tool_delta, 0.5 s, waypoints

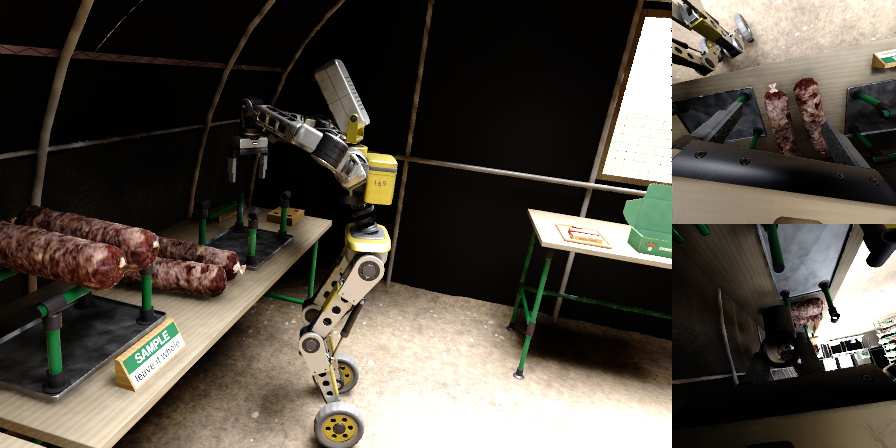R -352 369 2107, -19 67 -72, 97 0 -25, 34. L -239 343 1491, 0 100 0, -63 0 -78, 110. Base. Camera 732, 3 30 95, 99 -11 0

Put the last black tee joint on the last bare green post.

R500499500500500500491 L499500501500500500500 B521500500
